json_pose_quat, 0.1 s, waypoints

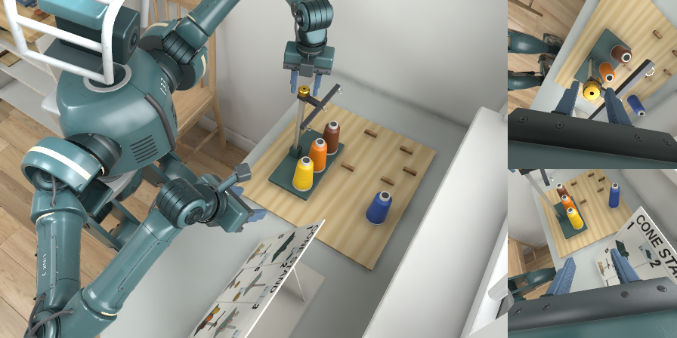R 413 -109 1064, 27 61 -75, 91 -41 -1, 60. L 401 255 1056, -1 0 -100, 98 20 -1, 43. Base. Camera 600 -490 1770, -24 53 -81, 91 41 -1
{"right": {"position": [0.413, -0.109, 1.064], "rotation": [0.196, -0.786, -0.506, -0.297], "gripper": 0.060}, "left": {"position": [0.401, 0.255, 1.056], "rotation": [0.003, -0.631, -0.776, 0.003], "gripper": 0.043}, "base": [0.000, 0.000, 0.000]}

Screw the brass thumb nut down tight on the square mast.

{"right": {"position": [0.413, -0.109, 1.065], "rotation": [0.197, -0.781, -0.510, -0.302]}, "left": {"rotation": [0.003, -0.632, -0.775, 0.003]}}
